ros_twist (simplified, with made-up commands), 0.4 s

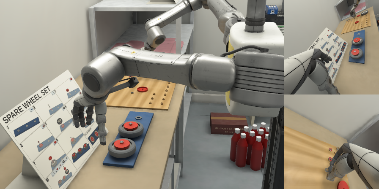R 585 -498 63, 0 0 -100, 93 -38 0, 0, tips 18 40 122, 19 59 124, 7 48 68, -11 46 60. L 501 442 232, 0 0 -100, -71 70 0, 104, tips 9 10 133, 25 -112 135, 6 -113 135, -11 -113 131. Base. Camera 186 1226 708, 20 -89 -41, -98 -20 -4

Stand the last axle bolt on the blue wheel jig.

right_twist: {linear: {x: -0.040, y: 0.192, z: 0.001}, angular: {x: -0.02, y: -0.03, z: 0.15}}
right_gripper: {position: 0.000}
right_thumb: {thumb_x: 0.000, thumb_y: 0.000, thumb_z: 0.000}
right_index: {index_x: 0.000, index_y: 0.000, index_z: 0.000}
right_middle: {middle_x: 0.000, middle_y: 0.000, middle_z: 0.000}
right_ring: {ring_x: 0.000, ring_y: 0.000, ring_z: 0.000}
left_twist: {linear: {x: 0.000, y: 0.000, z: 0.000}, angular: {x: 0.00, y: 0.00, z: 0.00}}
left_gripper: {position: 0.104}
left_thumb: {thumb_x: 0.000, thumb_y: 0.000, thumb_z: 0.000}
left_index: {index_x: 0.000, index_y: 0.000, index_z: 0.000}
left_middle: {middle_x: 0.000, middle_y: 0.000, middle_z: 0.000}
left_ring: {ring_x: 0.000, ring_y: 0.000, ring_z: 0.000}
cmd_vel: {linear: {x: 0.000, y: 0.000}, angular: {z: 0.000}}
